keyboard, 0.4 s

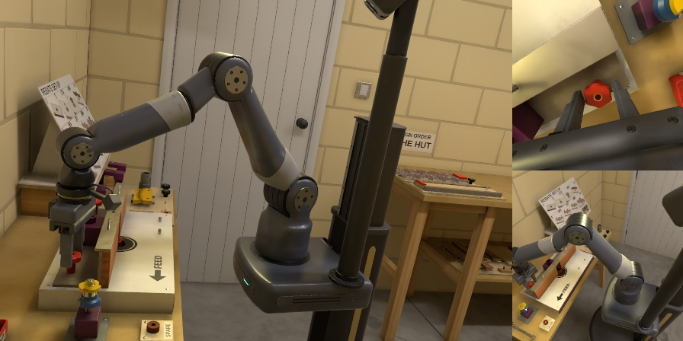R -306 457 843, -1 100 0, -2 0 -100, 42. Base. Camera 542, 4 26 96, 99 -15 0

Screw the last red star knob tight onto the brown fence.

> r1 q48
